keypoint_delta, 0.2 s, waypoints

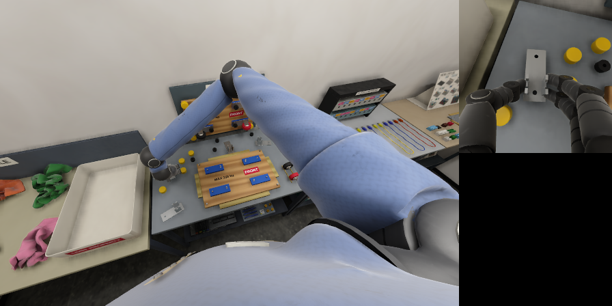R -361 801 462, -25 85 46, 89 1 46, 29, tips 0 -26 176, 15 26 178, -15 26 178. Camera 864, 0 79 61, 100 0 0

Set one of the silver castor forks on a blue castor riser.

R525473490529506506507508481t500523490i500482494m500480493
